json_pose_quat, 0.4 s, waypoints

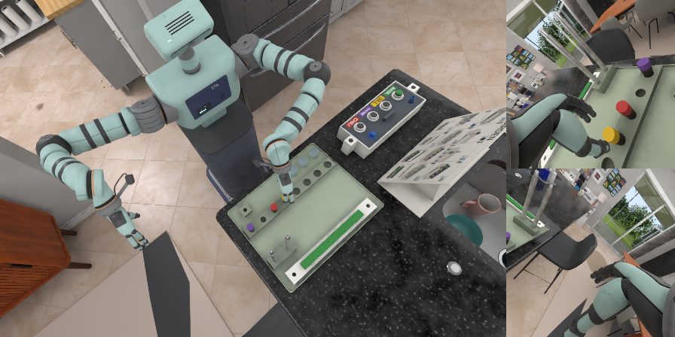R 415 -440 1189, 0 0 -100, 98 -18 0, 81, tips 13 -10 103, 18 89 104, 3 90 105. L 551 1 1022, 0 0 -100, -95 30 0, 42, tips 13 -12 105, 21 -66 105, 5 -67 106. Base. Camera 795 -179 1904, -41 15 -90, 59 80 -13
{"right": {"position": [0.415, -0.440, 1.189], "rotation": [0.002, 0.768, 0.641, 0.001], "gripper": 0.081, "thumb": [0.013, -0.010, 0.103], "index": [0.018, 0.089, 0.104], "middle": [0.003, 0.090, 0.105]}, "left": {"position": [0.551, 0.001, 1.022], "rotation": [0.001, -0.590, 0.807, 0.000], "gripper": 0.042, "thumb": [0.013, -0.012, 0.105], "index": [0.021, -0.066, 0.105], "middle": [0.005, -0.067, 0.106]}, "base": [0.000, 0.000, 0.000]}

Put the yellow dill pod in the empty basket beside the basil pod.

{"left": {"position": [0.551, 0.003, 1.020], "gripper": 0.039, "thumb": [0.013, -0.015, 0.105], "index": [0.020, -0.064, 0.105], "middle": [0.005, -0.064, 0.106]}}
